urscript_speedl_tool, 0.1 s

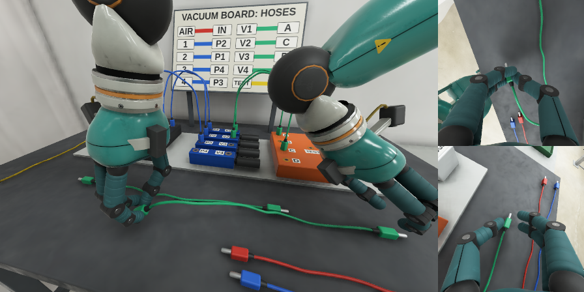R 253 189 157, 68 71 -17, 15 -36 -92, 22, tips 0 -20 145, 12 18 146, -12 19 147. L -118 184 162, -18 98 -1, 47 10 88, 0, tips 0 9 144, 12 1 143, -12 -13 147. Base. Head 0 29. Camera 245, 0 48 88, 100 0 0

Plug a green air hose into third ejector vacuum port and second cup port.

speedl(in_tool([-0.024, -0.013, 0.049, 0.05, 0.03, -0.06]), a=5) # right
rq_move(210) # right
set_thumb([0.000, 0.000, 0.000]) # right
set_index([0.000, 0.000, 0.000]) # right
set_middle([0.000, 0.000, 0.000]) # right
speedl(in_tool([0.000, 0.000, 0.000, 0.00, 0.00, 0.00]), a=5) # left
rq_move(255) # left
set_thumb([0.000, 0.000, 0.000]) # left
set_index([0.000, 0.000, 0.000]) # left
set_middle([0.000, 0.000, 0.000]) # left
set_base([0.000, 0.000, 0.00])
set_head([0.00, 0.00])
